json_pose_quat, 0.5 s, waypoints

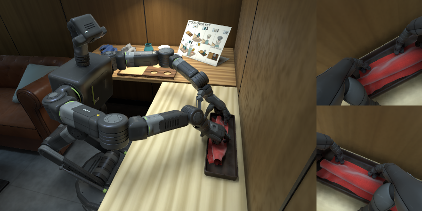R 690 -39 26, -6 36 -93, 100 3 -5, 88, tips 15 -5 125, 24 98 125, 6 98 125, -10 40 66, -22 39 60. L 688 80 25, -4 -19 -98, -100 -2 5, 89, tips 15 5 125, 24 -98 126, 6 -99 125, -10 -40 66, -22 -39 59. Base. Camera 678 -723 696, -27 76 -59, 95 29 -7
{"right": {"position": [0.690, -0.039, 0.026], "rotation": [0.148, -0.689, -0.701, -0.108], "gripper": 0.088, "thumb": [0.015, -0.005, 0.125], "index": [0.024, 0.098, 0.125], "middle": [0.006, 0.098, 0.125], "ring": [-0.010, 0.040, 0.066], "little": [-0.022, 0.039, 0.060]}, "left": {"position": [0.688, 0.080, 0.025], "rotation": [0.086, 0.714, -0.693, 0.052], "gripper": 0.089, "thumb": [0.015, 0.005, 0.125], "index": [0.024, -0.098, 0.126], "middle": [0.006, -0.099, 0.125], "ring": [-0.010, -0.040, 0.066], "little": [-0.022, -0.039, 0.059]}, "base": [0.000, 0.000, 0.000]}

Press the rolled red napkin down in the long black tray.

{"right": {"position": [0.673, -0.039, 0.026], "index": [0.024, 0.097, 0.125], "little": [-0.021, 0.039, 0.059]}, "left": {"position": [0.664, 0.080, 0.026], "middle": [0.007, -0.099, 0.125], "little": [-0.021, -0.039, 0.059]}}
